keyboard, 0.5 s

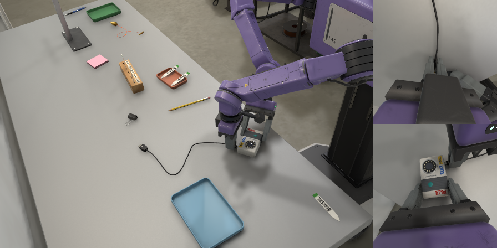R 138 841 782, -29 74 -61, -90 0 43, 64. L 59 842 750, -1 100 -1, 44 1 90, 10. Camera 862, -7 70 71, 99 11 0

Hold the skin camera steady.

R> a2 w1 e1 x9 L> d7 s3 k1 l1 x10
